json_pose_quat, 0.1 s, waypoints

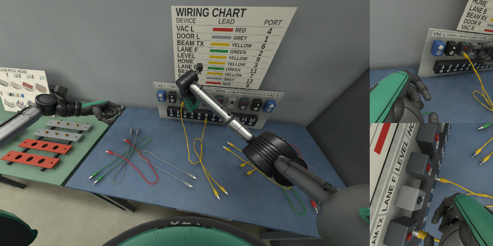R 617 -3 201, 62 46 -63, -12 -74 -66, 11, tips 18 29 107, 17 66 108, 6 43 75, -10 40 66, -22 40 59. L 482 290 216, -22 -73 -65, -97 24 5, 11, tips 17 -28 106, 17 -66 108, 6 -43 74, -10 -40 66, -22 -39 60. Base. Head 0 45. Camera 89 0 595, 70 0 -72, 0 -100 0
{"right": {"position": [0.617, -0.003, 0.201], "rotation": [0.318, -0.886, 0.172, -0.291], "gripper": 0.011, "thumb": [0.018, 0.029, 0.107], "index": [0.017, 0.066, 0.108], "middle": [0.006, 0.043, 0.075], "ring": [-0.010, 0.040, 0.066], "little": [-0.022, 0.040, 0.059]}, "left": {"position": [0.482, 0.290, 0.216], "rotation": [0.346, 0.568, -0.708, 0.240], "gripper": 0.011, "thumb": [0.017, -0.028, 0.106], "index": [0.017, -0.066, 0.108], "middle": [0.006, -0.043, 0.074], "ring": [-0.010, -0.040, 0.066], "little": [-0.022, -0.039, 0.060]}, "base": [0.000, 0.000, 0.000], "head": [-0.002, 0.784]}

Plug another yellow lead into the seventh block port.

{"right": {"position": [0.588, -0.023, 0.221], "rotation": [0.318, -0.886, 0.173, -0.289], "gripper": 0.012, "thumb": [0.017, 0.027, 0.107], "ring": [-0.010, 0.041, 0.066], "little": [-0.021, 0.039, 0.059]}, "left": {"position": [0.481, 0.289, 0.217], "rotation": [0.345, 0.568, -0.708, 0.240]}, "base": [0.000, 0.001, 0.001], "head": [-0.001, 0.782]}
